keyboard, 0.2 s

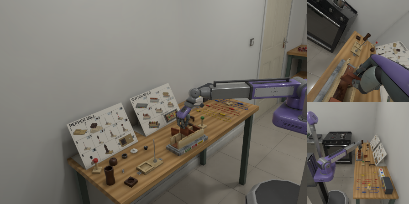R 155 856 1512, 5 100 4, -83 6 -56, 5, tips 14 36 123, 22 55 121, 4 58 123, -8 31 78, -18 32 71. Base. Camera 1865, -2 40 91, 100 5 0

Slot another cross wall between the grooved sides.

> f4 x5
